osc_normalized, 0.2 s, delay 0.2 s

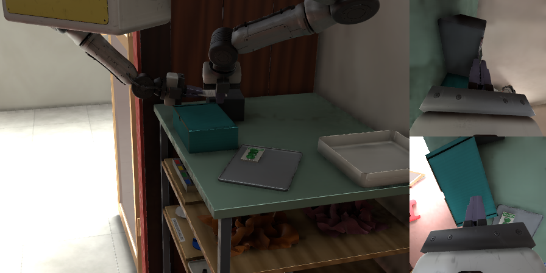R 386 -100 138, 41 28 -87, 57 -82 0, 0. L 547 62 79, 57 -81 -13, 8 -11 99, 0. Base. Camera -815 -748 563, 80 46 -37, 50 -86 1

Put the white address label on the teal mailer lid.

[0.000, 0.000, 0.000, 0.000, 0.000, 0.000, 1.00, -0.070, -0.016, 0.112, 0.036, 0.032, 0.015, 0.99, 0.000, 0.000, 0.000]
